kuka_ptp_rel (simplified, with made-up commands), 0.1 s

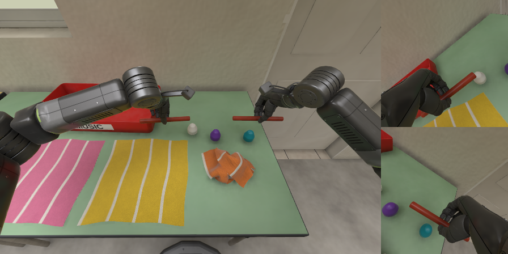R joints 64 51 -43 109 53 -84 45, 546 -249 123, 0 10 -99, 100 0 0, 13, tips 15 34 124, 21 61 125, 5 62 125, -12 61 122, -27 60 109. L joints 88 33 -76 108 50 -89 71, 539 92 122, 0 0 -100, -100 -1 0, 13, tips 15 -34 124, 21 -62 125, 4 -62 124, -13 -60 122, -27 -60 110. Torso joints 206. Base. Head 0 40. Camera 142 0 511, 68 0 -74, 0 -100 0

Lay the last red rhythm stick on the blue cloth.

R: PTP_REL {A1 0.04, A2 -0.08, A3 -0.05, A4 0.06, A5 -0.08, A6 -0.10, A7 0.09}
R: GRIP(0.6)
L: PTP_REL {A1 -0.03, A2 0.12, A3 0.02, A4 0.05, A5 0.02, A6 0.08, A7 -0.03}
L: GRIP(0.2)
SET_base({forward 0.0, left 1.6, turn_left -0.02})
